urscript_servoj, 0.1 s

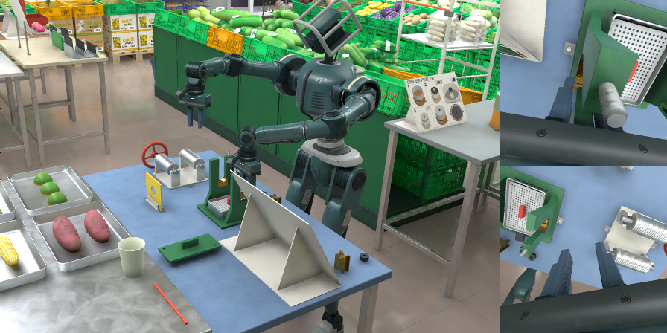R joints 104 5 -97 38 -77 97 3, 614 -90 1163, 1 1 -100, 51 -86 0, 31. L joints 87 29 -99 74 -90 80 42, 554 170 977, 0 1 -100, -5 -100 -1, 24. Torso joints 481. Base. Camera 1632 1635 1861, -55 -74 -40, -81 59 3
servoj([1.8144, 0.0908, -1.6966, 0.6703, -1.3410, 1.6843, 0.0448]) # right
rq_move(183) # right
servoj([1.5250, 0.5064, -1.7280, 1.2832, -1.5625, 1.3930, 0.7327]) # left
rq_move(199) # left
set_torso([0.481])
set_base([0.000, 0.000, 0.0000])

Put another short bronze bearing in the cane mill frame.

rq_move(175) # left
set_base([0.000, 0.000, 0.0001])
